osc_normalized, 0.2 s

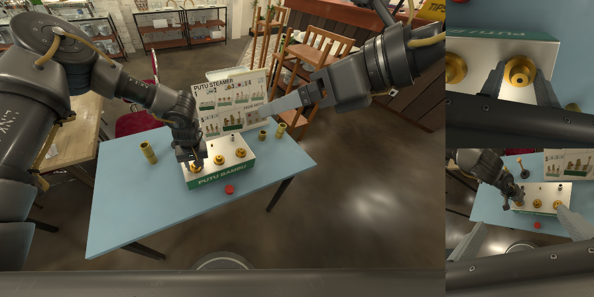R 383 -118 480, 45 58 -68, 68 -71 -16, 110. L 488 109 107, 0 0 -100, -20 98 0, 44. Base. Camera 128 -1 647, 65 0 -76, -1 -100 0

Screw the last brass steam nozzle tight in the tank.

[0.000, 0.000, 0.000, 0.000, 0.000, 0.000, -1.00, 0.002, 0.005, 0.004, 0.000, 0.000, 0.000, 0.38, 0.000, 0.000, 0.000]
